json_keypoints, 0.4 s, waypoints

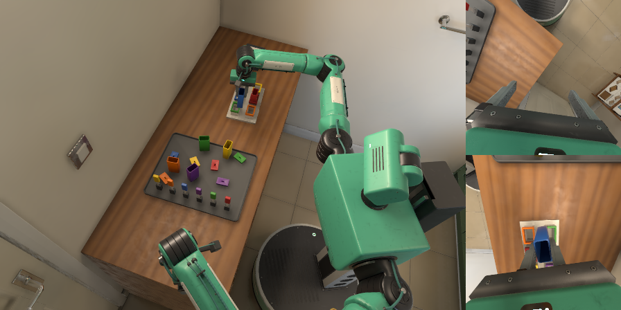R 348 -666 988, 0 1 -100, 98 -22 0, 27. L 618 117 1092, 0 0 -100, 0 100 0, 110. Base. Camera 558 349 2052, -11 -54 -84, -99 11 6
{"right": {"points": [347.4, -667.3, 1107.8, 324.6, -660.5, 987.8, 370.6, -670.7, 987.8]}, "left": {"points": [617.9, 117.0, 1211.8, 617.6, 182.2, 1091.9, 617.6, 52.2, 1091.7]}, "base": [0.0, 0.0, 0.000]}

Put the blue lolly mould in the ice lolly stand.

{"right": {"points": [335.8, -764.7, 1100.8, 326.2, -760.8, 980.8, 345.2, -767.7, 980.8]}, "left": {"points": [617.8, 117.0, 1212.1, 617.5, 182.1, 1092.2, 617.5, 52.1, 1092.1]}}
